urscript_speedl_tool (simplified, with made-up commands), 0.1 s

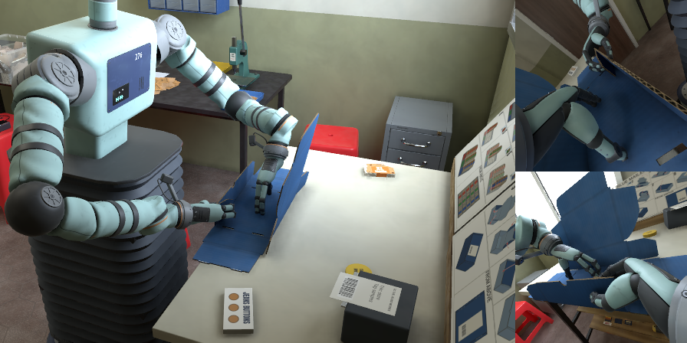R -75 645 1028, 31 37 87, 94 0 -33, 12, tips 13 30 102, 17 57 104, 3 54 104. L 28 670 1095, 0 100 -3, 28 3 96, 81, tips 13 10 102, 18 -89 104, 3 -90 105. Base. Camera 1462, 1 47 88, 100 -2 0

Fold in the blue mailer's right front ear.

right: speedl(in_tool([0.000, 0.000, 0.000, 0.00, 0.00, 0.00]), a=5)
right: rq_move(255)
right: set_thumb([0.002, 0.021, -0.002])
right: set_index([0.000, -0.013, -0.001])
right: set_middle([0.000, -0.011, -0.001])
left: speedl(in_tool([0.000, 0.000, 0.000, 0.00, 0.00, 0.00]), a=5)
left: rq_move(25)
left: set_thumb([0.000, 0.000, 0.000])
left: set_index([0.000, 0.000, 0.000])
left: set_middle([0.000, 0.000, 0.000])
set_base([0.000, 0.000, 0.00])
